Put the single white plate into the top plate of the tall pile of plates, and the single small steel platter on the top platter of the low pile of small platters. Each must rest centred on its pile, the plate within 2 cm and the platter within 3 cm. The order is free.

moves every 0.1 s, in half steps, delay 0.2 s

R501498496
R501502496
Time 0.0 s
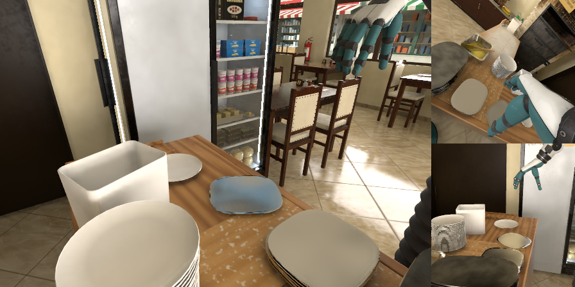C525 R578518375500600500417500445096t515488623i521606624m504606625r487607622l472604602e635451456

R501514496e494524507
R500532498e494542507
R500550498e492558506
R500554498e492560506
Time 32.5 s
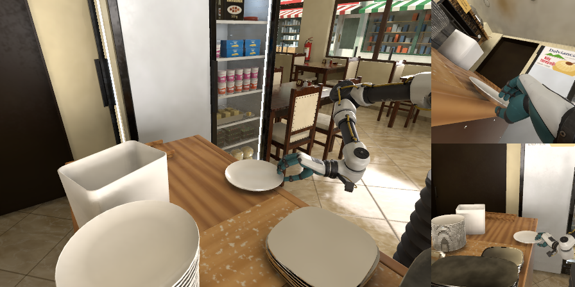C525 R560617430420559515442419511021t515529624i521565625m504565625r487566622l472568609e630560482

R499500498
hold
R499500498
hold
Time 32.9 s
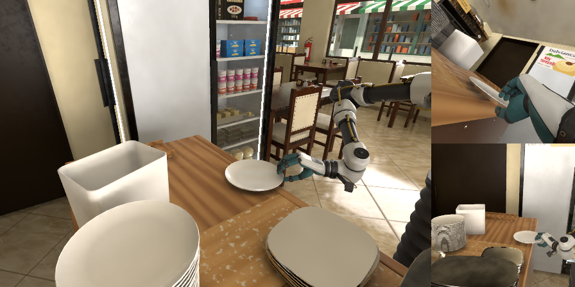C525 R559618430420559515442419511021t515529625i521565625m504565625r487566622l472568609e630560483

hold
hold
R497500497502498507500
R490504498505498514500
R487508501507498522500
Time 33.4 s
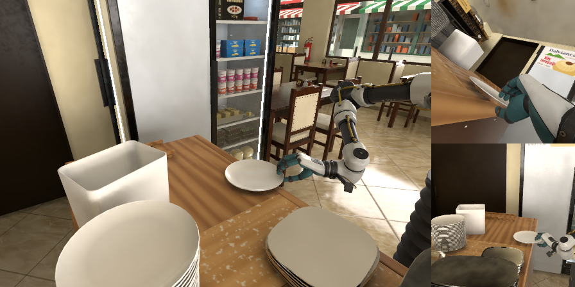C525 R559618430420558515443419510021t515529625i521565625m504565625r487566622l472568609e632562483

R484510500510498527500t500501500i500501500r500498500l500498500
R484512500511496532500t500506499i500499500m500499500
R482512498513496532500t500501500m500498500
R486512499513496532500t500505499i500498500
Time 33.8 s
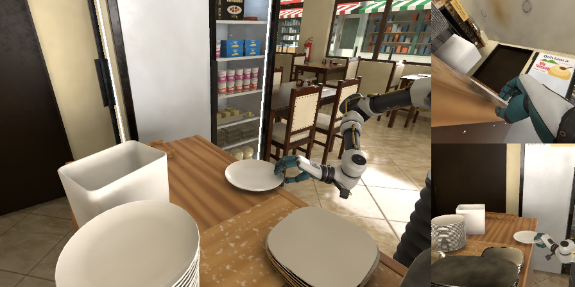C525 R556619431412545517455411505021t515529624i521565625m504565625r487565622l472567609e650581480

R488510499513498530500t500498500
R492512500513498530500
R492510500513498530500
R492510500510498525500
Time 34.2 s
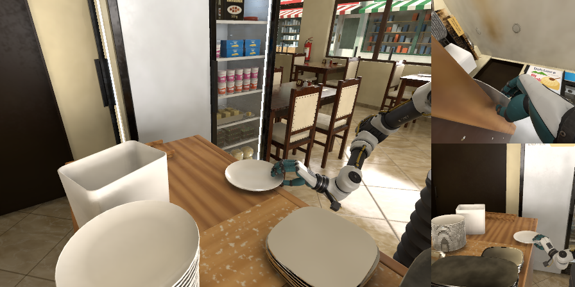C525 R553621431405524518475403496016t515532624i521563625m504563625r487564622l472566609e661597469

R492506498508498518500
R497502497505498512500
hold
hold
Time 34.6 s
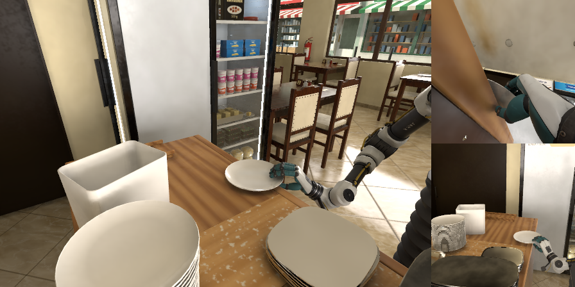C525 R551622431402508518490401490018t515530624i521563625m504563625r487564622l472566609e663604460

Rt500504500i500496500m500495500r500495500l501494500
hold
Rt500504500i500496500m500495500r500494500l500494500
Rt500504500i500496500m500495500r500494500l500500499
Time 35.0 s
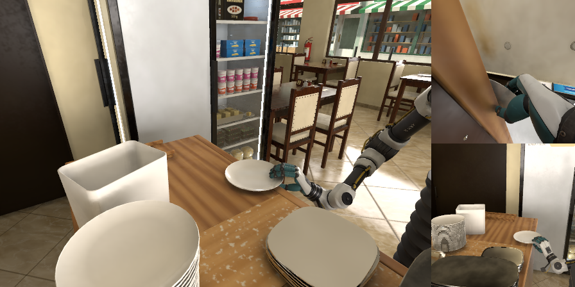C525 R551622431402507518491401489014t515532624i521561625m504560625r487561622l472563610e663604460

Rt500504500i500496500m500495500r500494500
Rt501504500i500501500m500495500r500499500
Rt501505500i500501500m500500499
Rt501505500m500501499
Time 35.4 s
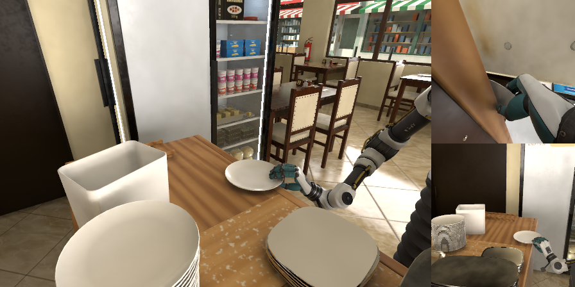C525 R551622431402507518491401489007t514535624i521558626m504556626r487556622l472562609e663604460

Rt501505500
Rt501506498i500496499m500497499r500497499
R499496498t503517493i499490496m500493497r501495498
R499484498t504527487i499484494m501490496r501494497
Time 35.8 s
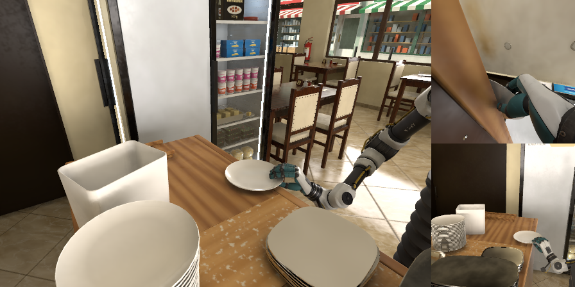C525 R552622431402507518491401489004t514539625i521559626m504557626r487557623l472563609e663604460

R500468498501500502500t505530484i499484493r501494498l500498500
R501446496503500503500m501491496l500499500
R499434496505500505500
R499438496505500505500t504530485l500499500
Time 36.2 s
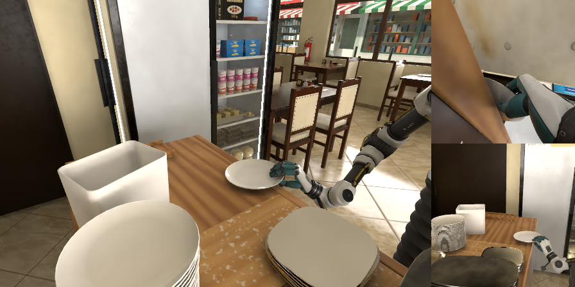C525 R551619431402507518491401488000t515540624i520556625m505554625r488555622l472562609e663603462

R500450498505500505500
R500470498
hold
hold
